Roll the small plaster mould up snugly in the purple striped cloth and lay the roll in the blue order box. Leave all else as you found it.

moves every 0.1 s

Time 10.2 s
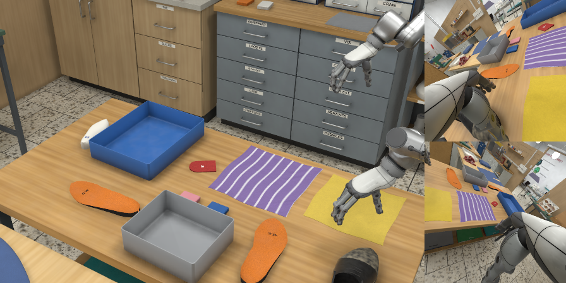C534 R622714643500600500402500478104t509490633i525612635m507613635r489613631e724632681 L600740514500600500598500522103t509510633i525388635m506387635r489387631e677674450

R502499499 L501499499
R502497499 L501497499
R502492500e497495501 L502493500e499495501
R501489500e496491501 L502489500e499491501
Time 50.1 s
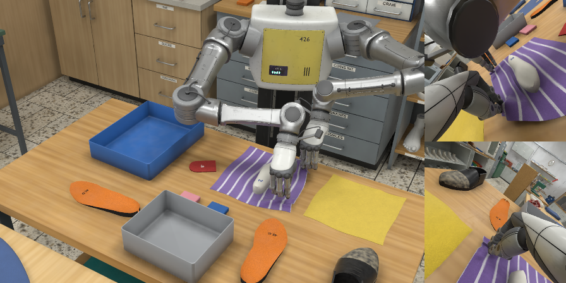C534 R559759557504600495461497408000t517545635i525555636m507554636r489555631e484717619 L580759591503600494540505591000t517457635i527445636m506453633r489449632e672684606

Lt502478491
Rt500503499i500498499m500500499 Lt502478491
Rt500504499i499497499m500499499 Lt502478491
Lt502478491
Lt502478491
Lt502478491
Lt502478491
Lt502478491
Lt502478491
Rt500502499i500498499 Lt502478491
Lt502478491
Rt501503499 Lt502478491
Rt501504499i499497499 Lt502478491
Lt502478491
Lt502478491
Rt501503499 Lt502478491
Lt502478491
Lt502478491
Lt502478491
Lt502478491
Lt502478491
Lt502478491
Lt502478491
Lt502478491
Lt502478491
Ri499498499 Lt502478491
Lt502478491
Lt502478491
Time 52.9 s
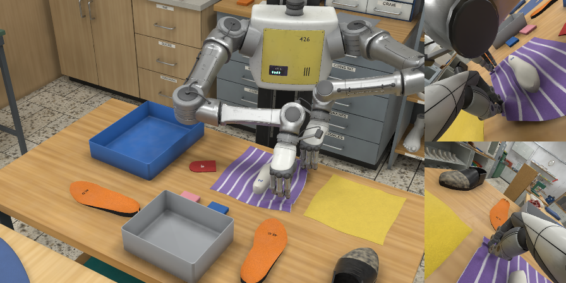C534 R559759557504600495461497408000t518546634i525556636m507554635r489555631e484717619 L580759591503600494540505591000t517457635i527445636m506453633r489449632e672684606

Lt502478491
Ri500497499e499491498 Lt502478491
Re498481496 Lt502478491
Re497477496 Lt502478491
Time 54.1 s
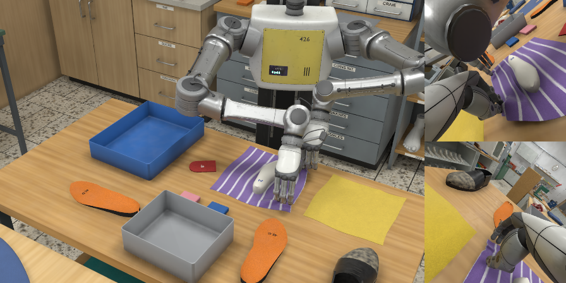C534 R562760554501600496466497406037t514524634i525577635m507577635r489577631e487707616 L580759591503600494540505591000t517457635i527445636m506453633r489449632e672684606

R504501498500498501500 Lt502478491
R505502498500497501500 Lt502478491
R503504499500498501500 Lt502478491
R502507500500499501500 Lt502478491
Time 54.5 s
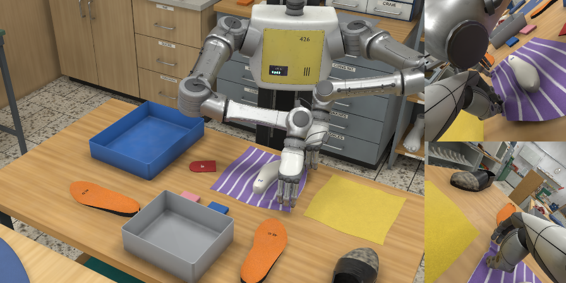C534 R563761553499600497469497405037t514524634i524577635m507577635r489578631e489708615 L580759591503600494540505591000t517457635i527445636m506453633r489449632e672684606

R501509501 Lt502478491
R500508501 Lt502478491
R499507501 Lt502478491
R499507501 Lt502478491
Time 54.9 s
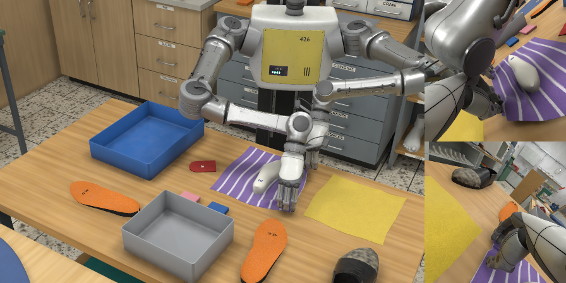C534 R564765553499600497469497405037t514524634i524577635m507577635r489578631e489710616 L580759592503600494540505591000t517457635i527445636m506453633r489449632e672684606

R500505501 Lt502478491
Lt502478491
Lt502478491
Rt500500501 Lt502478491
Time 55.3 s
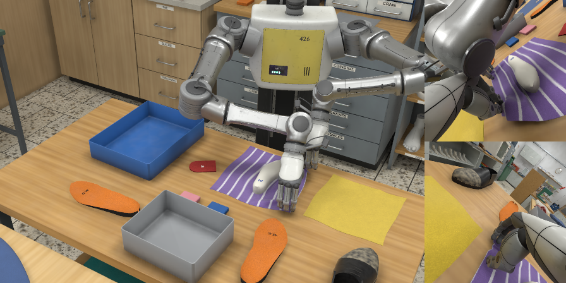C534 R564765553499600497469497405037t514524634i524577635m507577635r489578631e489710616 L580759592503600494540505591000t517457635i527445636m506453633r489449632e672684606

Lt502478491
Re501491498 Lt502478491
Re501477496 Lt502478491
Re503470495 Lt502478491
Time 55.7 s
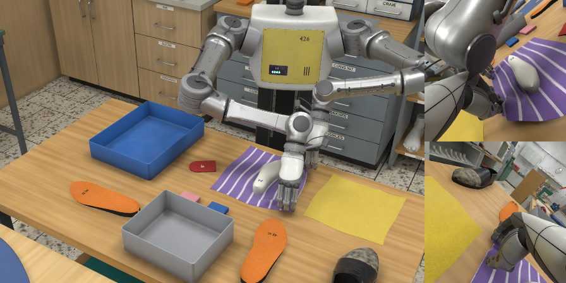C534 R564765553499600497469497405037t514525634i524577635m507577635r489578631e490705615 L580759592503600494540505591000t517457635i527445636m506453633r489449632e672684606

Re505470495 Lt502478491
R500504502t501504500i500496500m500496500r500497500e506478496 Lt502478491
R500504503t501505500i500495500m500495500r500495500e504491498 Lt502478491
R501504504t501505500i500495500m500495500 Lt502478491
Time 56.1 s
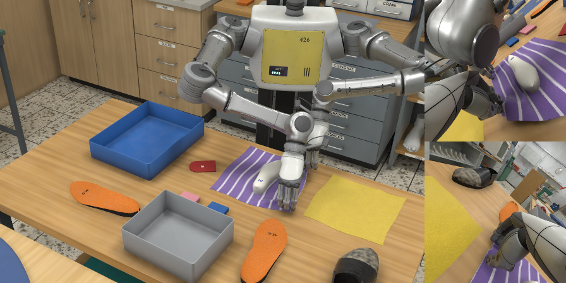C534 R564765554499600497469497405030t515527634i524573635m507573635r489574631e491695613 L580759592503600494540505591000t517457635i527445636m506453633r489449632e672684606

R501504504t501505500i500495500m500495500r500495500 Lt502478491
R501504504t501504500i500495500m500495500r500495500 Lt502478491
R501504504498500500500t501504500i500495500m500495500r500495500 Lt502478491
R502504504t501503500i500495500m500495500r500495500 Lt502478491
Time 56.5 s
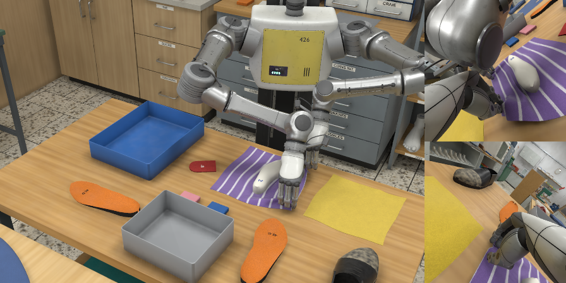C534 R564765555499600496469496405019t516532634i524567636m507567635r489568631e491695613 L580759592503600494540505591000t517457635i527445636m506453633r489449632e672684606

R502504504t500503500i500495500m500495500r500495500 Lt502478491
R502504504t500503500i500495500m500495500r500495500 Lt502478491
R501504504t500502501i500494500m500495500r500495500 Lt502478491
R502503504t500502501i500494500m500495500r500495500e505500498 Lt502478491
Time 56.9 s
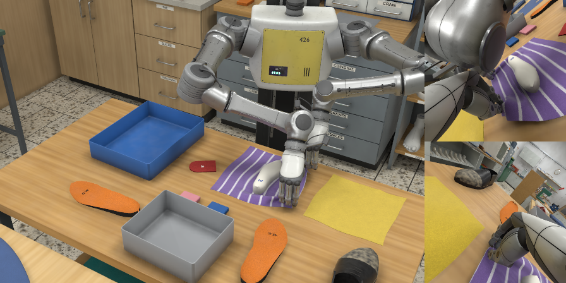C534 R565765556499600496469496405007t516537634i525560636m507560635r489561631e491695613 L580759592503600494540505591000t517457635i527445636m506453633r489449632e672684606

R502503504499501501500t500502501i500494500m500495500r500495500e506497498 Lt502478491
R502504504t500503501i500494500m500495500r500495500e506497498 Lt502478491
R501504505t500503501i500494499m500495500r500495500 Lt502478491
R501504504t501504500m500494499r500495500 Lt502478491
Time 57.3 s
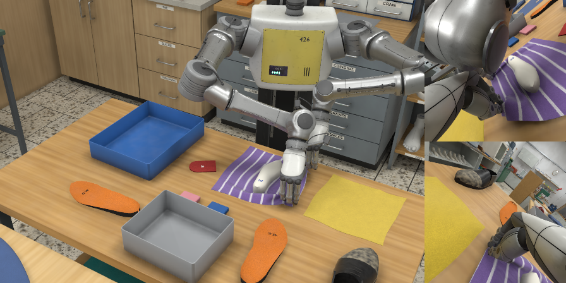C534 R565765557498600495469494405000t517542635i525555636m507557637r489555631e492693613 L580759592503600494540505591000t517457635i527445636m506453633r489449632e672684606

Rt501505500m500497499r500495500 Lt502478491
Rt500503499m499497498r500497500 Lt502478491
Rt501512496i498492497m499494497 Lt502478491
Rt502519493i497488495m499491496 Lt502478491
Rt503523491i496486494m499490496 Lt502478491
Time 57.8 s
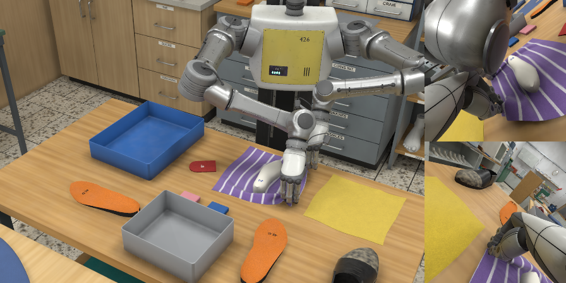C534 R566765557498600495469494405000t517543635i525553635m506556636r489551632e492693613 L580759592503600494540505591000t517457635i527445636m506453633r489449632e672684606

Rt503523491 Lt502478491
Rt502523491 Lt502478491
Rt502522491 Lt502478491
Rt502522491 Lt502478491
Rt502522491 Lt502478491
R496501503500500499500t502522491 Lt502478491
R491497505501502498500t502522491 Lt502478491
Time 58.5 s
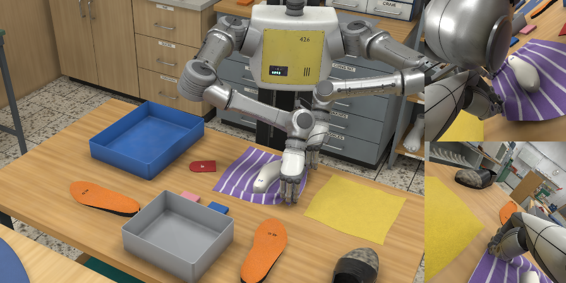C534 R565765558499600495468495405000t517544635i524554636m505555636r489551632e491693613 L580759591503600494540505591000t517457635i527445636m506453633r489449632e672684606

R489493505501503498500t502522491 Lt502478491
R490488504500504497500t502522491 Lt502478491
R493486503499505497500t502522491 Lt502478491
R493487502498505498500t502522491 Lt502478491
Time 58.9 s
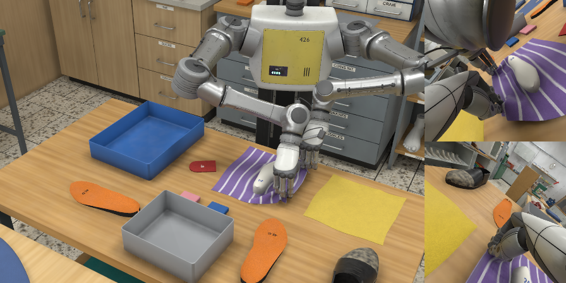C534 R561760559503600494462496408000t517544635i524554636m505555636r489551632e486691615 L580759592503600494540505591000t517457635i527445636m506453633r489449632e672684606

R495491502499503499500t502522491 Lt502478491
R497496502500501499500t502522491 Lt502478491
R499499501t502522491 Lt502478491
Rt502522491 Lt502478491
Rt502522491 Lt502478491
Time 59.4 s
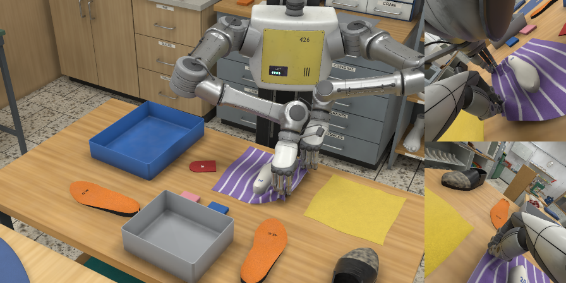C534 R560759559504600494460496408000t517544635i524554636m505555636r489551632e485690615 L580759591503600494540505591000t517457635i527445636m506453633r489449632e672684606

Rt502522491 Lt502478491
R494493503499503499500t502522491 L494494504499500498500t502478491
R485485506497507496500t502522491e486493506 L484485509497499495500t502478491
R477480510497511494500t502522491 L476479513496498493500t502478491e456483488
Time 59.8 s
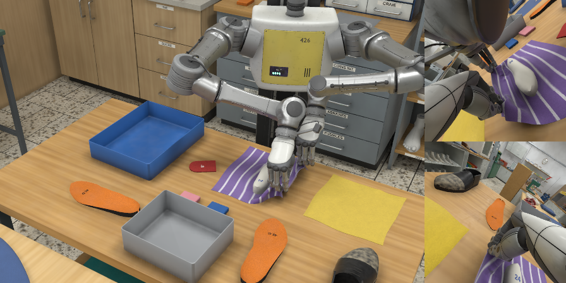C534 R556755560507599491454495411000t517544635i524554636m505555636r489551632e482689617 L576755593508599491540505592000t517457635i527445636m506453633r489449632e666682604

R472479514497512493500t502522491 L471480516495498492500t502478491
R471483517497512492500t502522491 L469485517495498492500t502478491
R470491519498513492500t502522491 L469493519495497493500t502478491
R471497519498512493500t502522491 L471499518495498494500t502478491
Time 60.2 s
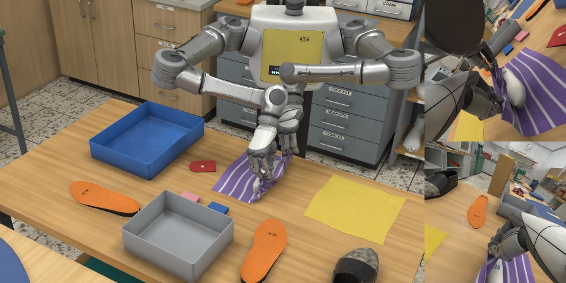C534 R544749567516597485438498422000t517544635i524554636m505555636r489551632e469687623 L564750600518597485537508593000t517457635i527445636m506453633r489449632e643676600

R473504518499510493500t502522491 L475505516496499494500t502478491
R477510515499508494500t502522491 L480510515496499495500t502478491
R482513512498505495500t502522491 L484513513497499496500t502478491
R487516510498502496500t502522491 L488515511497500496500t502478491
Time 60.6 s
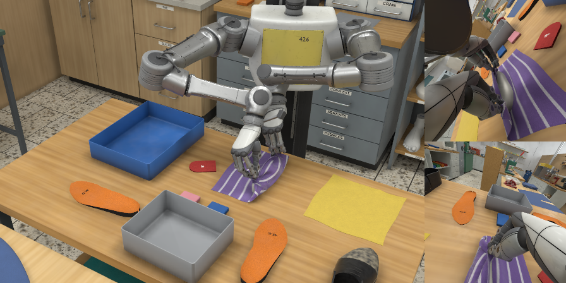C534 R534754573523595480430502428000t517544635i524554636m505554636r489551632e459692630 L555755606526594480536510593000t517457635i527445636m506453633r489449632e624678599

R490519508498501496500t502522491e487513512 L491517510497500496500t502478491e471500504
R494519505498500496500t502522491e490513509 L494517508498500497500t502478491e474497505
R497516503498500497500t502522491e494513506 L496515506498500497500t502478491
R500513502499500498500t502522491e496511504 L499510504t502478491
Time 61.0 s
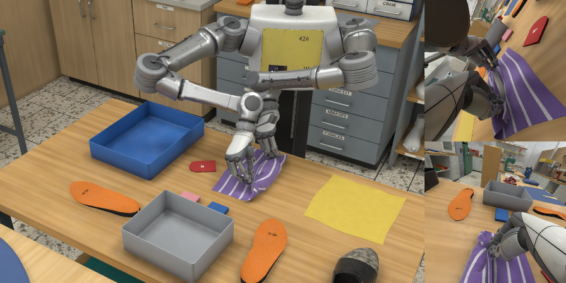C534 R532760575529593477430504428000t518545634i524554636m505555636r489551632e454697634 L552761609531592476537511592000t517456635i527445636m506453633r489449632e613679601

Rt502521491 Lt502478491
Rt502521491 Lt502478491
Rt502521491 Lt502478491
Rt502521491 Lt502478491
Rt502521491 Lt502478491
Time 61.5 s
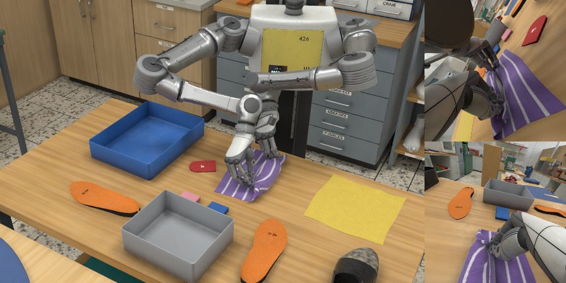C534 R532761574529593477430504428000t518545634i524554636m505554636r489551632e453698635 L552762609531592476537511592000t517456635i527445636m506453633r489449631e612680601

R501501499t501516493i498489496m501496497r500503500 L502500502t502483493i495511495m500498500r500497500
R499500498t499500498i501504500m501508499r500511501 L502500504t499499498i499495501m500489502r500489501e496494502
R498499497t497484500i501519500m501522502r500521501 L503499506t497517500i499483500m501479502r500478501e494490503
R497498496t497480500i501523499m500518500r500522500 L503498506t497521501i500482500m501477503r500477500e495489503
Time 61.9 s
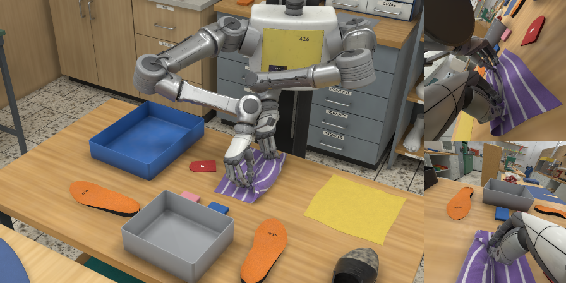C534 R531761573529593477430504428014t516537633i525565636m507569637r489568632e453698635 L553762610531592477537511592012t516464634i526433637m507438634r489433632e610677602

R497497497t496479501i500518500m500513499r500515499 L502496506t497519500i499483499m500482500r500482499e497492502
R496496497t497484500m500506498 L501495506501501501500t499508500i499493499m499481500r500488498
R496491498501498503500t498490500i499502500m500503500 L501490507503503503500m499485500r500495499
R496485499504496507500t499497500m500501500 L500484506507505507500m500495500r500501500
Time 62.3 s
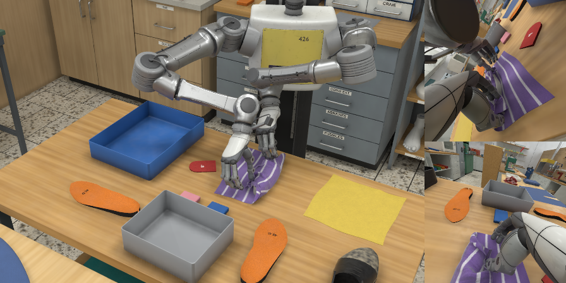C534 R528759572527594479432503427044t513518634i525578636m507578635r489578631e452696636 L553759613527594479539509591041t514477634i525422636m506416635r489419630e611674603

R491484501506493511500t501504500 L491483509509507510500t500499500m501504501r500503501
R484487503507492514500t501506500 L479489514510508512500
R474493505507491515500e497480505 L468497518510508513500
R467500507507492515500e491482509 L461502521509508513500m500502500
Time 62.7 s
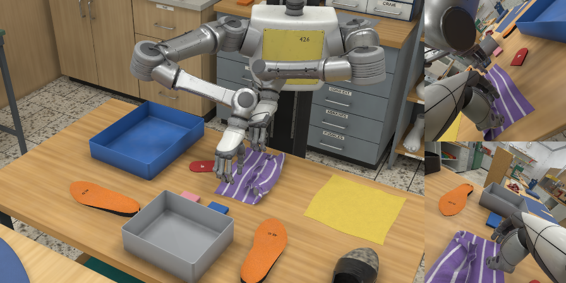C534 R519755574509599491441498419039t514523634i525578635m507578635r489578631e451687637 L542756619509599491548504587038t514476634i525422636m507421636r489421631e617674601

R470503507506493512500 L465503518507507510500
R479502505504495509500 L476503513505505508500
R490501503502498506500 L488502508503503505500
R498500501 L497500503
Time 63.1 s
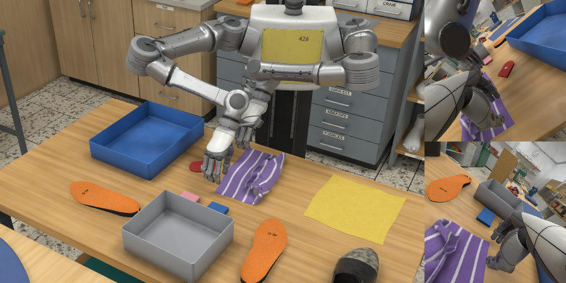C534 R510757575498600497446496416038t514523634i525578635m507578635r489578631e449684640 L532757624499600497554503584037t514476634i525422636m507422636r489421631e614679601

hold
hold
hold
hold
hold
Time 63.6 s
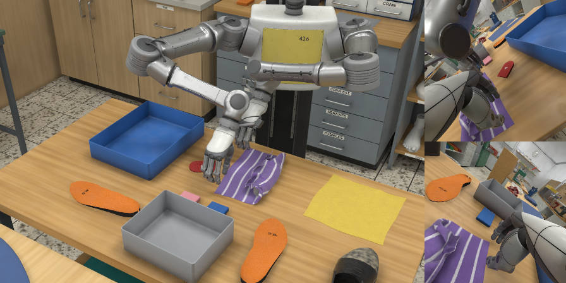C534 R510757575498600497446496416038t514523634i525578635m507578635r489578631e449684640 L532757624499600497554503584037t514476634i525422636m507422636r489421631e614679601

R502498501 L502500501
hold
R502499501
hold
hold
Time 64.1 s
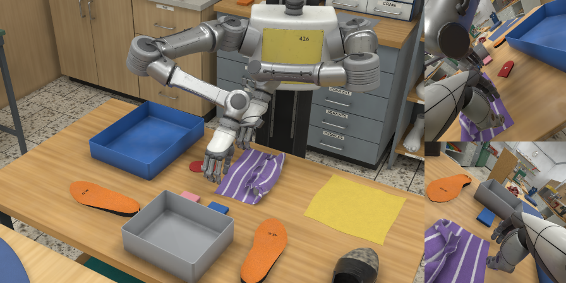C534 R510757575498600497446496416038t514523634i525578635m507578635r489578631e449684640 L532757624499600497554503584037t514476634i525422636m507422636r489421631e615679601

R501506500500499500500 L502506500500499501500
R501513500500498500500 L502512499500498501500
R500516500500497500500 L501515498
R500514500 L501513499500498500500
